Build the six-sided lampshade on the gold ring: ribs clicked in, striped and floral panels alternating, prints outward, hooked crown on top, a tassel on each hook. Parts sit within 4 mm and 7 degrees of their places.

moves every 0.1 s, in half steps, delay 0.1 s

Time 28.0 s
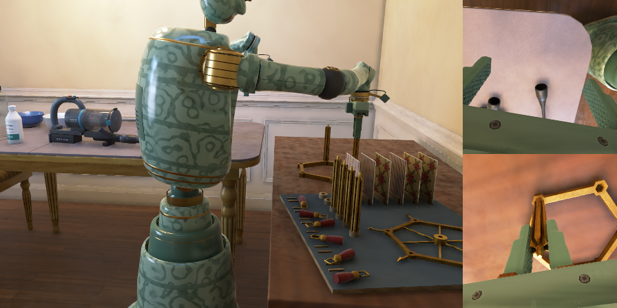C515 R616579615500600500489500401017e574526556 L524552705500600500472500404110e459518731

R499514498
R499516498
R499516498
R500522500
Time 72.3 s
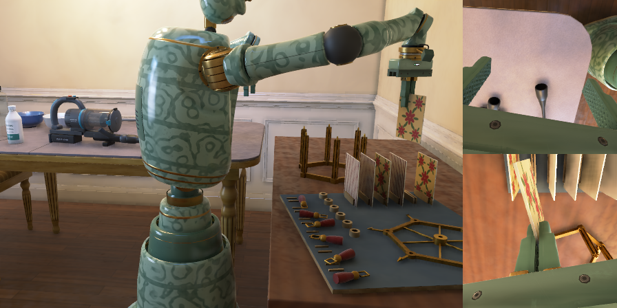C515 R624540546500600500409500458001e568499502 L524552705500600500472500404110e459518731

R455500552500432500500
R455500552501432502500
R457502551500432503500
R457502551500432500500
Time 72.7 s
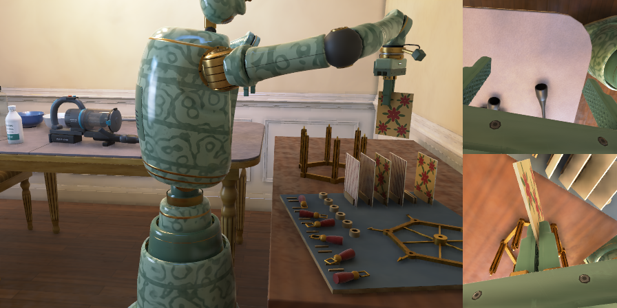C515 R614541558500600500447500415001e568500503 L524552705500600500472500404110e459518731

R455500552500434500500
R455500552500434500500
R455500552501432502500
R457502551501432502500
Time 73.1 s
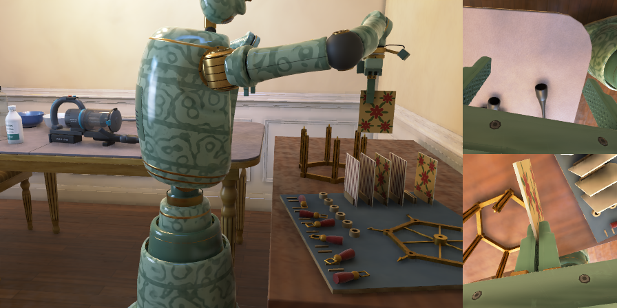C515 R606541568501600500489500401001e570502507 L524552705500600500472500404110e459518731

R458500550500436500500e512516526
R461500547500442500500e513516531
R469500538500452500500e510512523
R478502524500464500500e506506516
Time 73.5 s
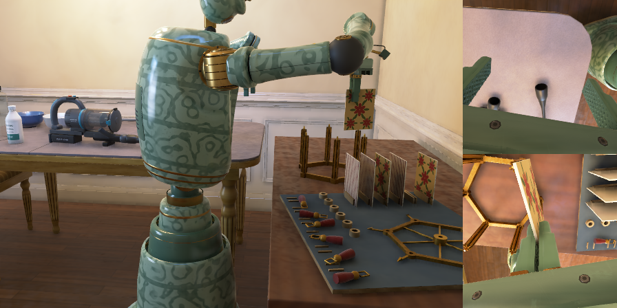C515 R598541578501600500532500405001e573505512 L524552705500600500472500404110e459518731

R488502513500480500500e504506510
R492504507
R495510504
R498512501
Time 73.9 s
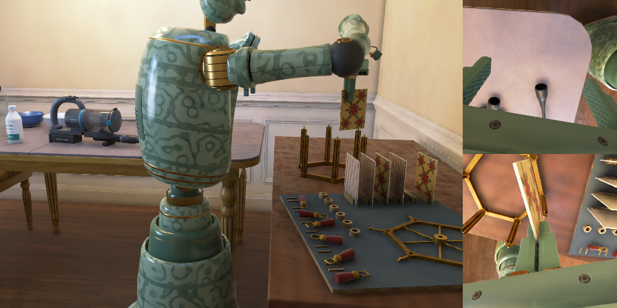C515 R596542580501600500540500408001e573507514 L524552705500600500472500404110e459518731

R499506498500500500500
hold
hold
hold
R500506500501500502500
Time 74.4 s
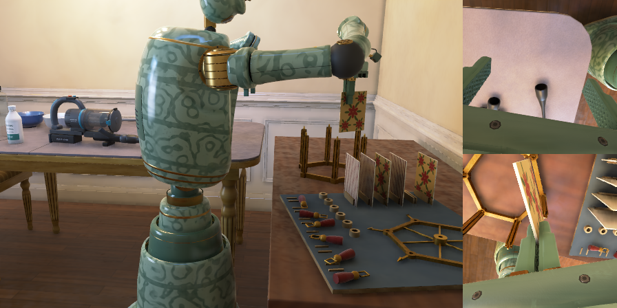C515 R596543580501600500540500409001e573507513 L524552705500600500472500404110e459518731

R502514499500500503500
R500520497
R499520498
R498520501
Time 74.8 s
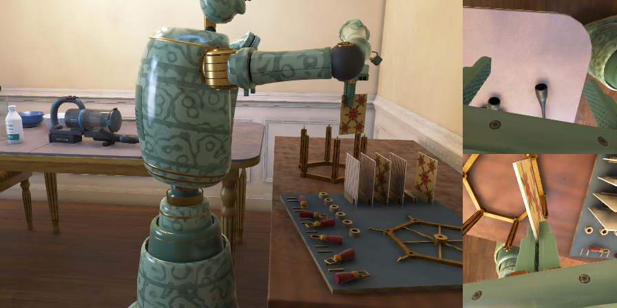C515 R596547580499600500540500409001e573510513 L524552705500600500472500404110e459518731

R498520501
hold
R499506498
hold
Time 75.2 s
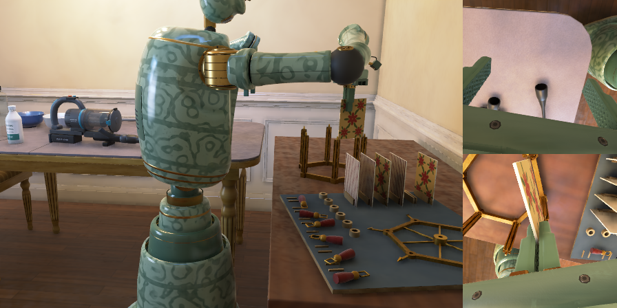C515 R596549580499600500541500409001e573511513 L524552705500600500472500404110e459518731

hold
R499492498
R500478500
R500468500
R499468498
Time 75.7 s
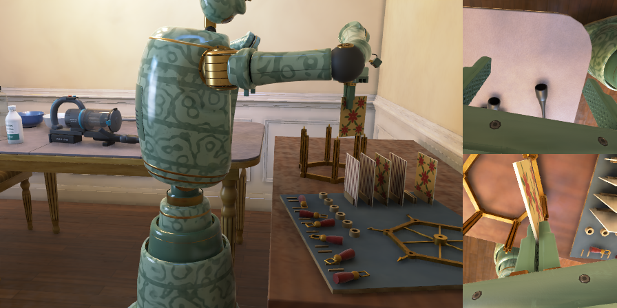C515 R596545580499600500540500409001e573508513 L524552705500600500472500404110e459518731

R499480498
hold
hold
R500508500
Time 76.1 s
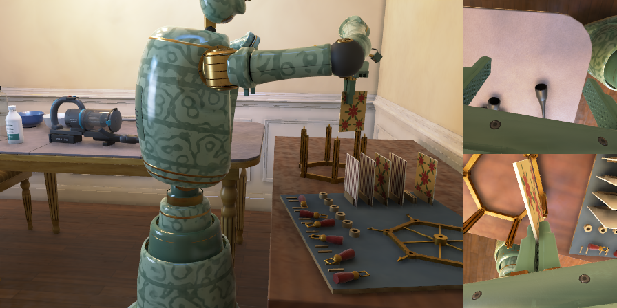C515 R596543580499600500540500409001e573506513 L524552705500600500472500404110e459518731

R500516500500500497500
R500520500e502524499
R499520498
R499522498
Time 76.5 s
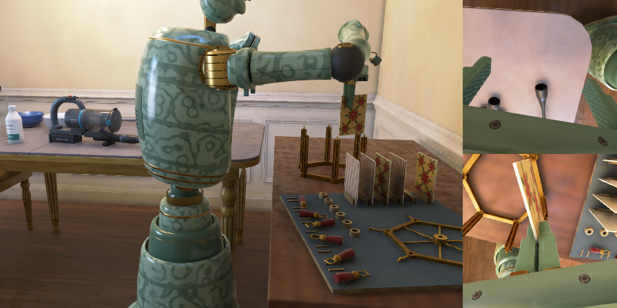C515 R596547580500600500540500409001e573510513 L524552705500600500472500404110e459518731

R500520500
R500512500
hold
hold
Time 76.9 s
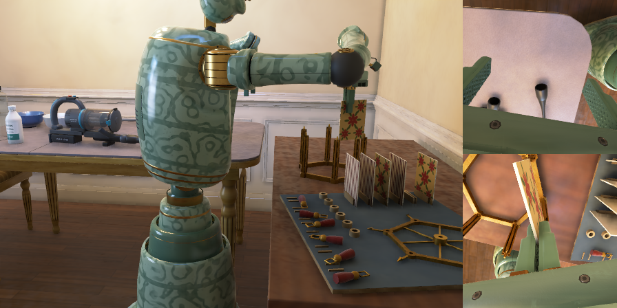C515 R596550580500600500540500409001e573512513 L524552705500600500472500404110e459518731

hold
R497514500
R497530500501500502500
R499548498
R500562500
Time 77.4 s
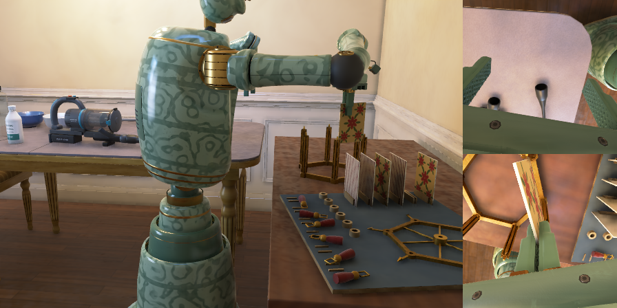C515 R596555580500600500540500409001e573517512 L524552705500600500472500404110e459518731

R500572500
R499576498e493560498
R499576498
R497568500
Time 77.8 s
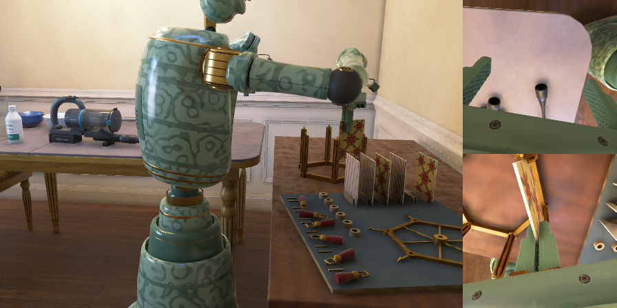C515 R596570580499600500540500409001e572528512 L524552705500600500472500404110e459518731

R497550500
R498534501
R500522500
R500514500
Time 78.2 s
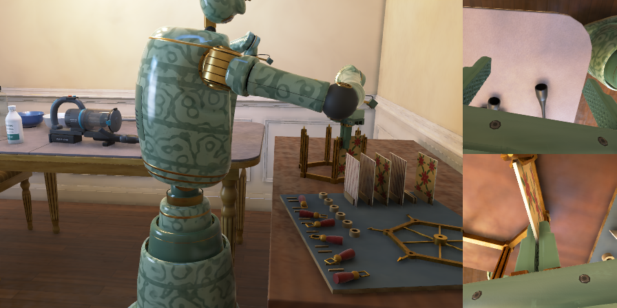C515 R596581580500600500540501409001e571534512 L524552705500600500472500404110e459518731

R500502500
R499498498
hold
hold
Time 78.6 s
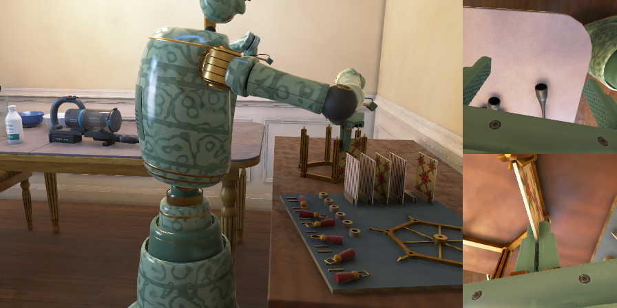C515 R596581580500600500540501409001e571534512 L524552705500600500472500404110e459518731

hold
R500498500500500500523
hold
hold
hold
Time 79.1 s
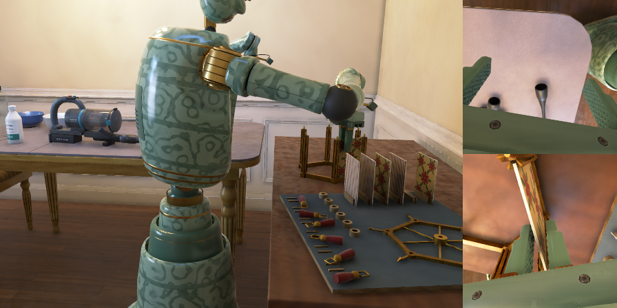C515 R596581580500600501540501409024e571534512 L524552705500600500472500404110e459518731

R500488500
R500470500
R499442498
R499412496
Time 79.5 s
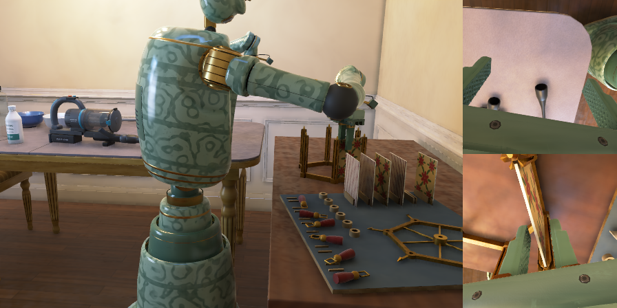C515 R596577580500600501540501409024e572530512 L524552705500600500472500404110e459518731

R502414475500486500500e503450482
R504446441500462500500e486484456
R505482411500442500500
R506498394500432500500
